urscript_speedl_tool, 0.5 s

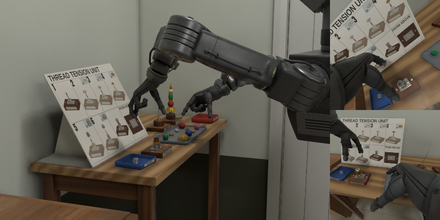R 105 300 1572, -32 78 -54, -86 0 51, 61, tips 13 -11 103, 13 89 104, 5 37 63, -9 33 56, -18 33 50. L -51 277 1476, 17 99 3, 93 -15 -34, 81, tips 13 11 103, 20 -89 104, 6 -89 105, -8 -34 55, -18 -33 50. Base. Camera 409, 0 18 98, 100 0 0

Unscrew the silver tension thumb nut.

speedl(in_tool([0.000, 0.000, 0.000, 0.00, 0.00, 0.00]), a=5) # right
rq_move(63) # right
set_thumb([0.000, 0.000, 0.000]) # right
set_index([0.000, 0.000, 0.000]) # right
set_middle([0.000, 0.000, 0.000]) # right
set_ring([0.000, 0.000, 0.000]) # right
set_little([0.000, 0.000, 0.000]) # right
speedl(in_tool([-0.010, 0.021, 0.006, -0.12, -0.06, -0.14]), a=5) # left
rq_move(0) # left
set_thumb([0.000, 0.000, 0.000]) # left
set_index([0.000, 0.000, 0.000]) # left
set_middle([0.000, 0.000, 0.000]) # left
set_ring([0.000, 0.000, 0.000]) # left
set_little([0.000, 0.000, 0.000]) # left
set_base([0.000, 0.000, 0.000])
